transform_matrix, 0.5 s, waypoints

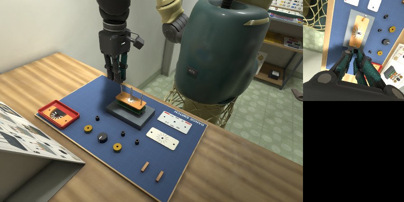R 613 -62 954, 0 0 -100, 98 20 0, 12. Camera 927 346 1291, -59 -47 -65, -68 73 10
matrix: -0.196 0.981 0.002 0.613 0.981 0.196 0.002 -0.062 0.001 0.002 -1.000 0.954; gripper: 0.012

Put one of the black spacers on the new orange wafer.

matrix: -0.203 0.979 0.002 0.613 0.979 0.203 0.002 -0.061 0.002 0.003 -1.000 0.942; gripper: 0.000
